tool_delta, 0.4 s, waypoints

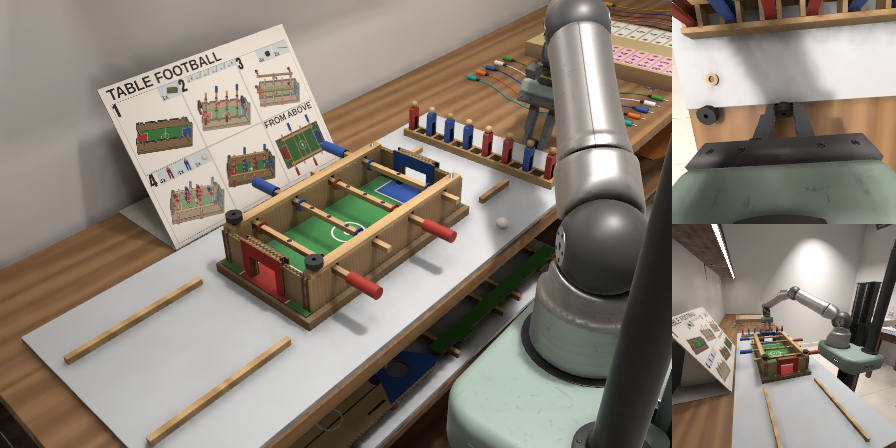R 393 696 1297, -23 94 -25, -73 0 68, 25. Base. Camera 715, -2 57 82, 100 4 0

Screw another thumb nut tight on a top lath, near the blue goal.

R544503453507490517475 B500500500
